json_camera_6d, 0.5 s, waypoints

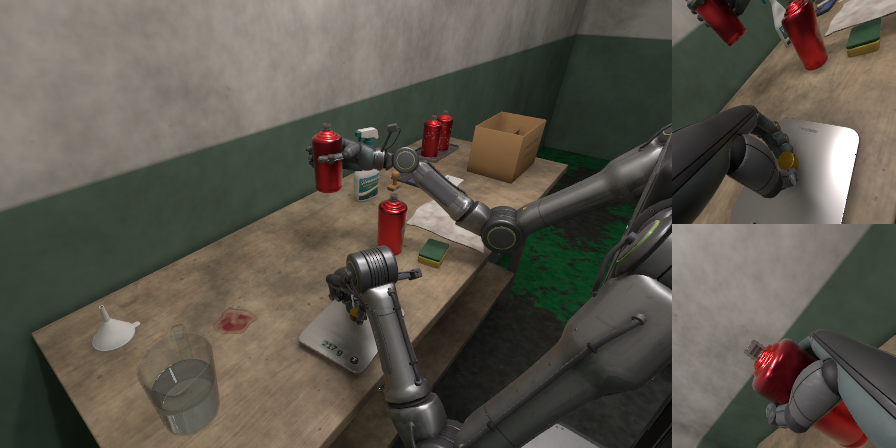R -53 -190 1044, -87 25 -42, -49 -46 74, 48, tips 18 18 147, 24 89 148, 4 78 149, -15 82 144, -33 97 130. L 48 204 886, 0 85 53, 28 51 -81, 23, tips 19 -34 148, 28 -76 149, 7 -75 148, -12 -51 67, -26 -49 60. Camera 677, 0 -85 -53
{"right": {"position": [-0.053, -0.190, 1.044], "rotation": [0.005, -0.852, -0.524, -0.487, -0.460, 0.742], "gripper": 0.048, "thumb": [0.018, 0.018, 0.147], "index": [0.024, 0.089, 0.148], "middle": [0.004, 0.078, 0.149], "ring": [-0.015, 0.082, 0.144], "little": [-0.033, 0.097, 0.130]}, "left": {"position": [0.048, 0.204, 0.886], "rotation": [0.960, -0.146, 0.241, 0.282, 0.509, -0.813], "gripper": 0.023, "thumb": [0.019, -0.034, 0.148], "index": [0.028, -0.076, 0.149], "middle": [0.007, -0.075, 0.148], "ring": [-0.012, -0.051, 0.067], "little": [-0.026, -0.049, 0.060]}}

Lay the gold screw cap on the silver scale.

{"right": {"position": [-0.052, -0.191, 1.044], "rotation": [-0.002, -0.850, -0.526, -0.493, -0.457, 0.740], "gripper": 0.033, "thumb": [0.019, 0.038, 0.145], "index": [0.024, 0.081, 0.148], "middle": [0.005, 0.065, 0.143], "ring": [-0.015, 0.078, 0.143], "little": [-0.032, 0.096, 0.130]}, "left": {"position": [0.048, 0.204, 0.885], "rotation": [0.963, -0.141, 0.229, 0.269, 0.510, -0.817], "gripper": 0.028, "thumb": [0.019, -0.031, 0.148], "index": [0.029, -0.080, 0.149], "middle": [0.007, -0.079, 0.149], "ring": [-0.012, -0.051, 0.067], "little": [-0.026, -0.049, 0.060]}}
